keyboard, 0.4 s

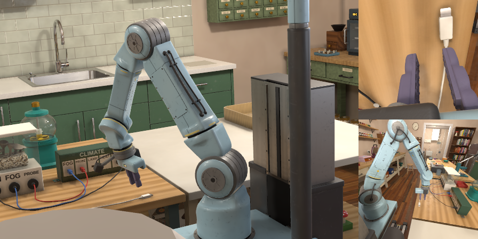R -180 601 1774, 19 97 13, 57 -1 -82, 26. Camera 653, -1 23 97, 100 6 0

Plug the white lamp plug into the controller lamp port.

> d3 f3 s11 e3
